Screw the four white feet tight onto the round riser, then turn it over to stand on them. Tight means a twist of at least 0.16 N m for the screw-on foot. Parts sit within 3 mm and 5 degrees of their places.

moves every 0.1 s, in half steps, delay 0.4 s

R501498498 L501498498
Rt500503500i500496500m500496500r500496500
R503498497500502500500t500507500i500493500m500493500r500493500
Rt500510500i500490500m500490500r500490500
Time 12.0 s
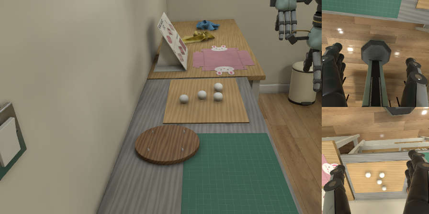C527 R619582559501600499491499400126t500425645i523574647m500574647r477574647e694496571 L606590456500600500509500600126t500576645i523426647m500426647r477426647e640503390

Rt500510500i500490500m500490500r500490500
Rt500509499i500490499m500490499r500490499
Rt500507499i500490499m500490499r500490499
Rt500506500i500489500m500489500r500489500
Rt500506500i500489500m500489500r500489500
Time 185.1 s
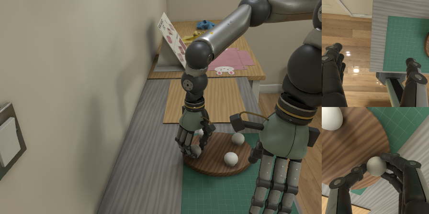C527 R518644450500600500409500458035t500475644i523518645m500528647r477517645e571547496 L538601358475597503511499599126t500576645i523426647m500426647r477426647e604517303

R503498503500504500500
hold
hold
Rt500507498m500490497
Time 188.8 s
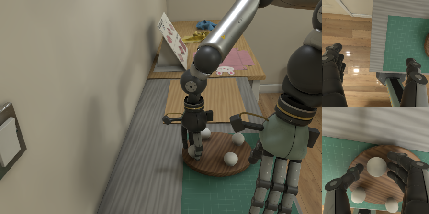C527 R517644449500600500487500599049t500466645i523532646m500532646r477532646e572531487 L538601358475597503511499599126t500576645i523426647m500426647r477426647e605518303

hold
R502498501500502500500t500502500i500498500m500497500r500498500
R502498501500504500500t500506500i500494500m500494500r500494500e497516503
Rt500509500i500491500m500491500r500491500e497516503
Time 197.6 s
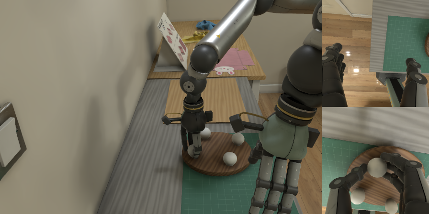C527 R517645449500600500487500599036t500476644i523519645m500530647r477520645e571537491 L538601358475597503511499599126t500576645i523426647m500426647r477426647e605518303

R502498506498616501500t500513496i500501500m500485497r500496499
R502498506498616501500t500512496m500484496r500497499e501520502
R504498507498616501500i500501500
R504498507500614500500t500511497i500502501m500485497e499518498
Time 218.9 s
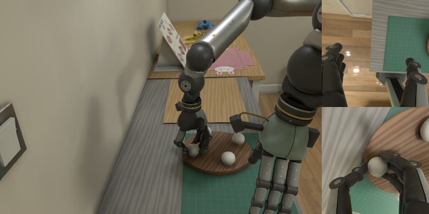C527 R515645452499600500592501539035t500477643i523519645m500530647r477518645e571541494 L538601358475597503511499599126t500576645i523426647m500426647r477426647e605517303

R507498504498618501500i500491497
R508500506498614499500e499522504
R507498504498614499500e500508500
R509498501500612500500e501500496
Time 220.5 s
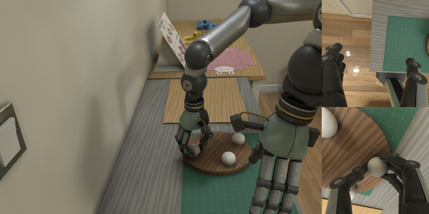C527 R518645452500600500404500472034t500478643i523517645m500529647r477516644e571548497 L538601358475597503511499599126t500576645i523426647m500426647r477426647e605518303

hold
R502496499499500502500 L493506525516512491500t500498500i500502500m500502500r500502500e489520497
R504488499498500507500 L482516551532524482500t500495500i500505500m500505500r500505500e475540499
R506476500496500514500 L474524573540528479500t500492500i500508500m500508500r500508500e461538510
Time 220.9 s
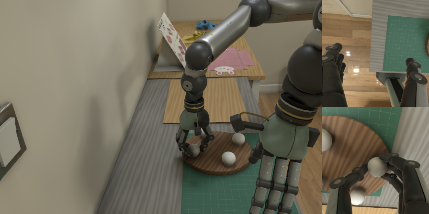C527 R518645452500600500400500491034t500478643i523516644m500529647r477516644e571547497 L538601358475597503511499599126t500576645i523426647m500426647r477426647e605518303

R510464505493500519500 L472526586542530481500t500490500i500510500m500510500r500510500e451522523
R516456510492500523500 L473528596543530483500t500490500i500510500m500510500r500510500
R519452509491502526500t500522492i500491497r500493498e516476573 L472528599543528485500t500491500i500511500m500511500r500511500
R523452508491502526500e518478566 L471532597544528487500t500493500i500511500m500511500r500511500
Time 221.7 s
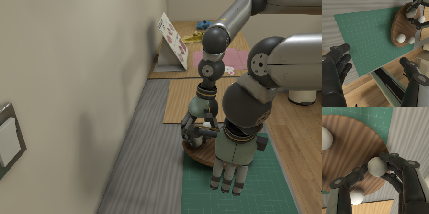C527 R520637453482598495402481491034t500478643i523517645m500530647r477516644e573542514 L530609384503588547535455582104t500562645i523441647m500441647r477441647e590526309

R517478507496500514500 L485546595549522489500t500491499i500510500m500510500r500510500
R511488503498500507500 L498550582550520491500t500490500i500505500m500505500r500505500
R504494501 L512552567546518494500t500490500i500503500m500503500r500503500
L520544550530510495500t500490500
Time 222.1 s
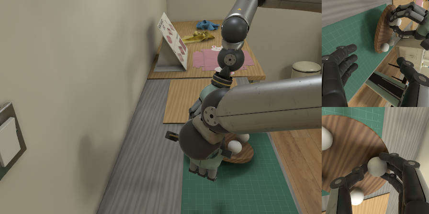C527 R524628454464593489407463493034t500477644i523516645m500529647r477516645e578538527 L523616405522566572542427554084t500556646i523454647m500454647r477454647e576537322

L519530536512502498500t500500499i500503500m500503500r500503500
L512512519t500497499i500504499m500504499r500504499
Lt500498500i500501500m500501500r500501500
Lt500498500
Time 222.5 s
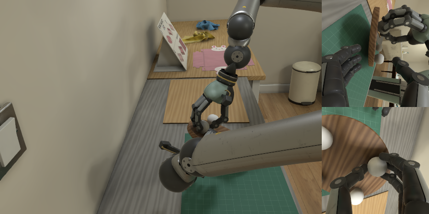C527 R526626455458590487410457494034t500477644i523516645m500529647r477516644e580537531 L522628424539533586542411515064t500544645i523463647m500463647r477463647e567558337

Lt500494500i500501500m500501500r500501500
R502498501499500502500 Lt500497500i500499500m500499500r500499500
hold
L508502512t500498500i500503500m500503500r500503500
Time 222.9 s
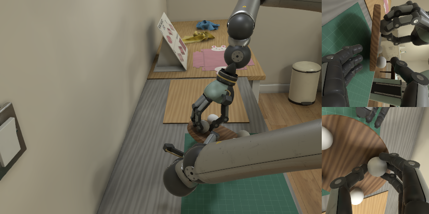C527 R526625455458590487410457494034t500477644i523516645m500529647r477516644e580537530 L524631428539531586542410513058t500541645i523465647m500465647r477465647e566563340

L516510533t500495500i500507500m500507500r500507500
L522514545t500491500i500511500m500511500r500511500
L522512544t500489500i500512500m500512500r500512500
L519508534t500488500i500512500m500512500r500512500
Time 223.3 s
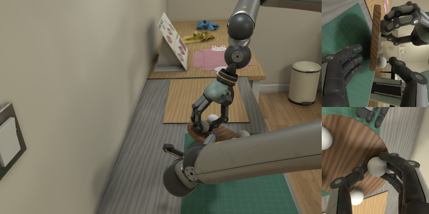C527 R526626455458590487410457494034t500477644i523516645m500529647r477516644e580537531 L524631428539531587542410513056t500538645i523465647m500465647r477465647e566563339

L513504521501500502500t500488500i500512500m500512500r500512500
L507502510t500488500i500511500m500511500r500511500
L505500503500500500500t500488500i500501500m500501500r500506500
Lt500499499i500501499m500501499r500501499
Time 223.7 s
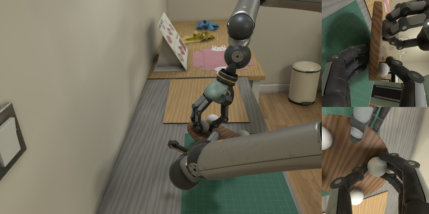C527 R526626455458590487410457494034t500477644i523516645m500529647r477516644e580537531 L528634436539531586542410513039t500531645i523474647m500474647r477474647e566566342

L502496501t500493496i500505497m500505497r500504497
Lt500485491i500512495m500512495r500511495
Rt500521492i500491496 Lt500479489i500514494m500514494r500514494
Lm500513495
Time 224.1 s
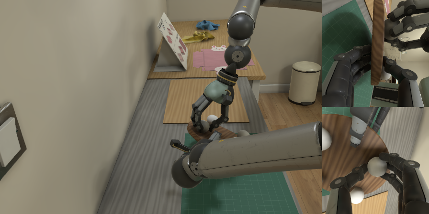C527 R526626455458590487410457494034t500477644i523516645m500529647r477516645e580537531 L529635438539531586542410513016t500518645i523484647m500485647r477485647e566567343

Lt500479490i500515495m500514495r500514495
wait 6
L504494499
hold
hold
hold
R502500499500502500500t500511497i500495499m500488498r500497499
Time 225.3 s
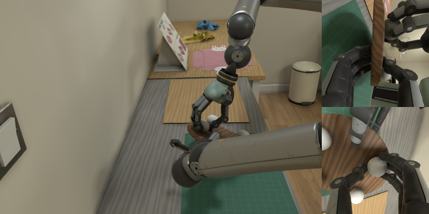C527 R526625455458590487410457494034t500477644i523516644m500529647r477516645e580537531 L529635439539532586542410514013t500516643i523486646m500486646r477487646e566567343

Rt500500499i500499500m500499500r500499500
Rt500499500i500501500m500501500r500501500
hold
Rt500499500i500501500m500501500r500501500
R504496501i500501500r500502500
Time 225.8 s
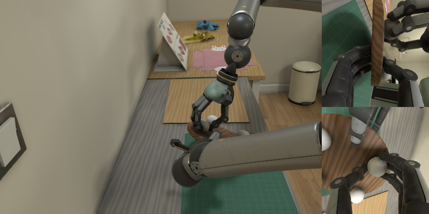C527 R526625455458590487410457494035t500477644i523516644m500529647r477516645e580537531 L529635438539532586542410514013t500516643i523486646m500486646r477487646e566567342

R509482503t500495500i500506500m500504500r500506500
R518466505t500491500i500515501m500508499r500516500
R528444508500498500500t500490501i500519501m500509499r500518501
R534432515i500512501m500505499r500512501e518456518
R527430534502500493500i500505501m500501500r500505501
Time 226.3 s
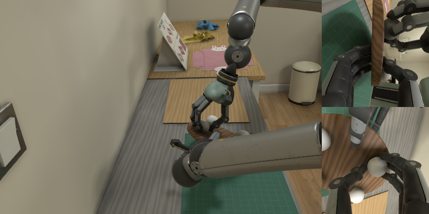C527 R526625455458590487410457494039t500475644i523518645m500532647r477518645e580537531 L529635438539532586542410514013t500516643i523486646m500486646r477487646e566567342

R514444554504500486500m500498500
R493468580505500484500m500497500
R477494595507500481500t500499500m500496500
R468508602505500482500e523504533
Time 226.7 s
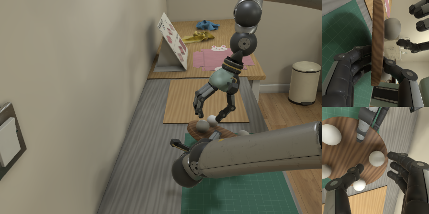C527 R531615457458590487410457494056t500466645i523534646m500540647r477534646e583531534 L529635438539532586542410514013t500516643i523486646m500486646r477487646e566567342

R468510600505498484500e518502524
R470508599505498484500e512490511
R470506601505500484500e507482502
R468506600506500486500e498488494
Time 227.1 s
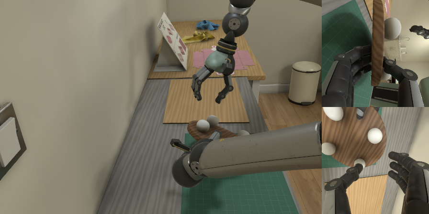C527 R530608472468594490406467492055t500464645i523535646m500537646r477535646e589527542 L529635438539532586542410514013t500516643i523486646m500486646r477487646e566567342

R468508600506500486500e490498486
R468510600507500483500e482500476
R470510595505500484500e474492462
R476508578506498486500e469492453
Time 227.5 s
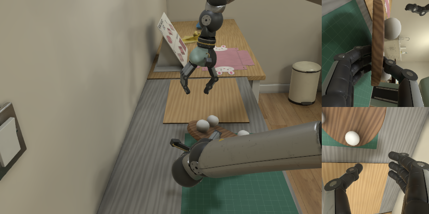C527 R524610492479598493403479490054t500464645i523535646m500536647r477535646e593525546 L529635438539532586542410514013t500516643i523486646m500486646r477487646e566567342

R481502562507498488500
R490500535506500492500
hold
hold
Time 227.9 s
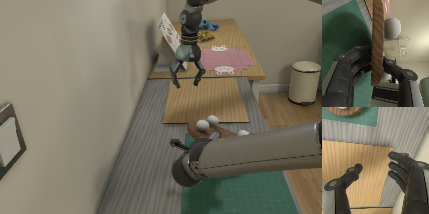C527 R516613516493600497401493490054t500464645i523535646m500536647r477535646e590523543 L529635438539532586542410514013t500516643i523486646m500486646r477487646e566567342

R506498498500500500500
hold
hold
hold
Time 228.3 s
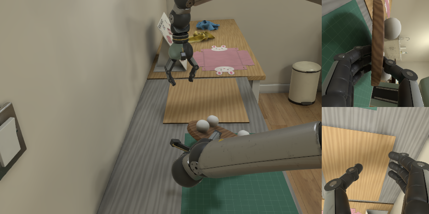C527 R513614525500600500401500489054t500464645i523535646m500536647r477535646e586523536 L529635438539532586542410514013t500516643i523486646m500486646r477487646e566567342

hold
hold
R505498496
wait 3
L505472509489498505500
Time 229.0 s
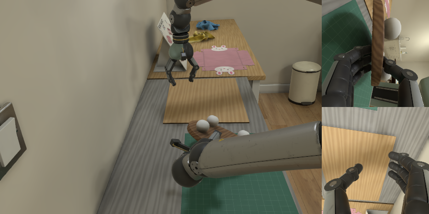C527 R513614525500600500401500489054t500464645i523535646m500536647r477535646e586523536 L529635438539532586542410514013t500516643i523486646m500486646r477487646e566567342

L507446517476498510500
L510424520467498514500t500479490i500515493
L511412522460496519500
L511410524457494517500
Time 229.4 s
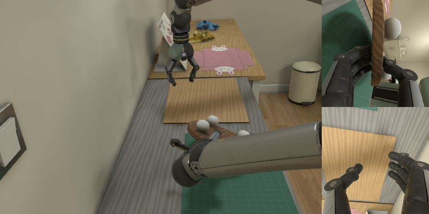C527 R514614524500600500401500489054t500464645i523535646m500536647r477535646e586523536 L529635439539533586542411515013t500516643i523486646m500486646r477487646e566567342

L513416528457492511500
L513426529457484505500t500477488i500513495m500511496
L512434532458476498500
L512444534460462487500
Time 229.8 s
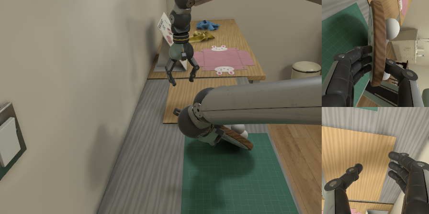C527 R514614525500600500401500489054t500464645i523535646m500536647r477535646e586523536 L530619443531559575551423539013t500518644i523487646m500487645r477488645e565548339

L513454536462448478500
L513468536465432469500
L511478534470420463500
L511488534475410460500
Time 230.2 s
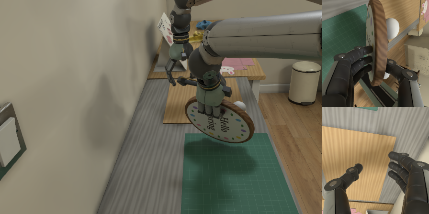C527 R514614525500600500401500489054t500464645i523535646m500536647r477535646e586523536 L532606448522578558547439564013t500518644i523487645m500487645r477488645e563529347

L513494536479402458500e489514545
L512496534483400457500e490522535
L512494534487400456500e490528528
L512496534488398454500e490532528
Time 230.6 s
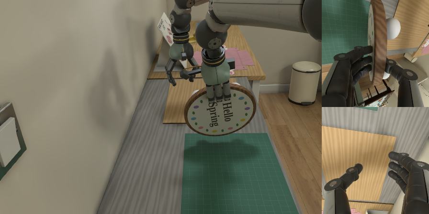C527 R514614525500600500401500489054t500464645i523535646m500536647r477535646e586523536 L534599456516588544497456590013t500518644i523487645m500487645r477488646e562523359

L512496532490398453500e491532532
L512496532490398455500
L512494532490400455500
L513494529490400455500e496524535
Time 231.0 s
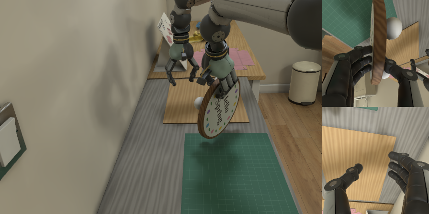C527 R514614525500600500401500489054t500464645i523535646m500536647r477535646e586523536 L536599465512590541419485557013t500517644i523487645m500487646r477487646e559527367

L511496528490402455500e499508530
L510496526491404457500e499506525
L510494524492410459500e501498523
L510496520493420462500e501500523
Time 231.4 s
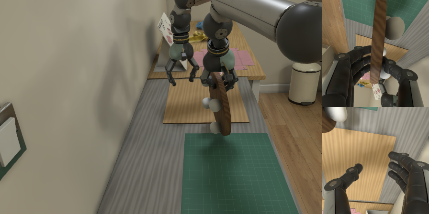C527 R514614525500600500401500489054t500464645i523535646m500536647r477535646e586523536 L538599473511590542403519485012t500516643i523487646m500487646r477487646e558534373

L508494519495432470500e500508521
L509496516497448478500e500512521
L507498510499464484500t500480490m500513494e501502516
L502512487500482492500e500498492
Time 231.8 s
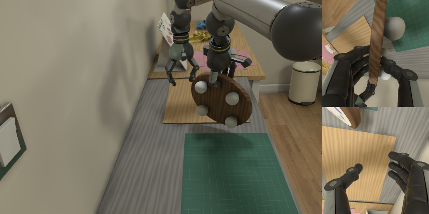C527 R514614525500600500401500489054t500464645i523535646m500536647r477535646e586523536 L540599479510590542446540426012t500516643i523486646m500486646r477487646e558535378

L496526459501494498500e498508467
L489530436e498520446
L487530424504500499500e500526431
L487534418520500496500e506558398
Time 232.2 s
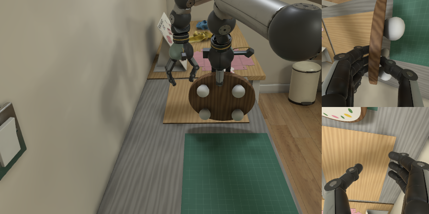C527 R514614525500600500401500489054t500464645i523535646m500536647r477535646e586523536 L541599482508590543481544412012t500516643i523486646m500486646r477487646e558536382

Re493504492 L487538418535502491500e520584373
L486550419541500492500t500480491r500515493
L487560424545500490500
L491564438543502491500
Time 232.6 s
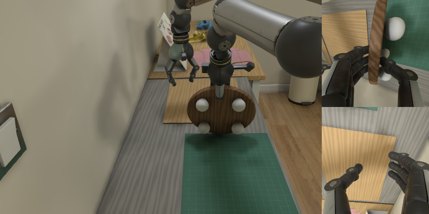C527 R514614525500600500401500489054t500464645i523535646m500536647r477535646e586523536 L539606471508590543482544412012t500516643i523486646m500486646r477487646e557540370

L491566444539502492500
L491556449536500493500m500512495r500513494
L492552452531500493500
L493552462525500494500
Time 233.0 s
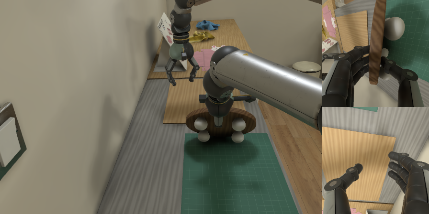C527 R514613524500600500401500489054t500464645i523535646m500536647r477535646e586523536 L535618452514570570486571431012t500516643i523486646m500487646r477487646e564558342

L494554468522500495500
L497550476516500497500t500477489i500511496m500511497r500512496
L497544484511500496500
L499538490508500498500t500475488i500510497m500509498r500510497
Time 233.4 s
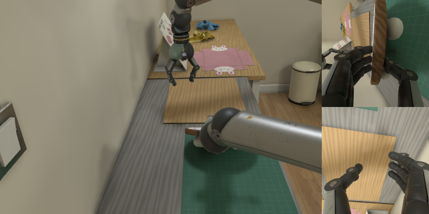C527 R514613524500600500401500489054t500464645i523535646m500536647r477535646e586523536 L533628443517552584489586449012t500517644i523487645m500487645r477488645e574572330

L502534493504500499500
R502498501 L504526499
L502520501498500499500
L503512503
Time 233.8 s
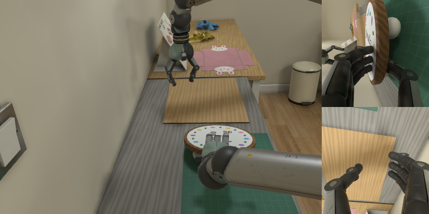C527 R514614524500600500401500489054t500464645i523535646m500536647r477535646e586523536 L531639435518538591492592463013t500519645i523489645m500489645r477489644e578579328

hold
hold
L504504507494500502500t500486494i500504499m500504499r500504499
Lt500501500i500501500m500501500r500501500
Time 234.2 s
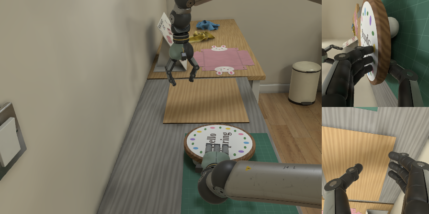C527 R514613524500600500401500489054t500464645i523535646m500536647r477535646e586523536 L531644434518536592492593465014t500520645i523489645m500489645r477489644e579582330

Li500499500m500499500r500499500
L504500505
L504498505t500500499m500499500r500499500
L502496501t500501500i500499500
L500496485t500504500i500495500m500495500r500495500
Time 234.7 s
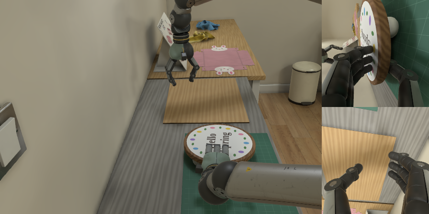C527 R514613524500600500401500489054t500464645i523535646m500536647r477535646e586523536 L531644434518535592492593466016t500521645i523487645m500488645r477488645e579582330

L495496464498500499500t500508499i500488501m500488500r500488501
L490494440t500508499m500488501r500487501
L488490428t500504499i500492501r500491501
L487470422t500501500i500496501
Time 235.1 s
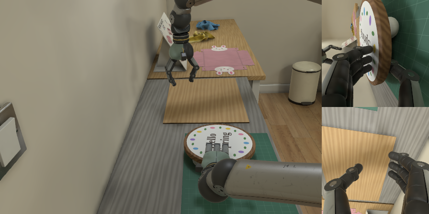C527 R514614525500600500401500489054t500464645i523535646m500536647r477535646e586523536 L531644434518537591492593464019t500523645i523486645m500486646r477487645e579582330

L488444428t500499500r500498501e505454467
L491422442
L495414457
L499428475
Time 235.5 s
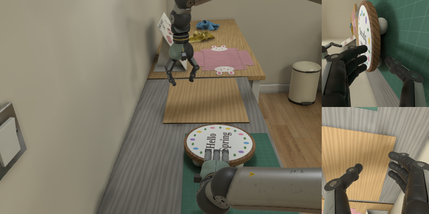C527 R514613524500600500401500489054t500464645i523535646m500536647r477535646e586523536 L529642421518538591493593463038t500530645i523475646m500474646r477475646e580578325

L500446485
L500472494
hold
L502498501
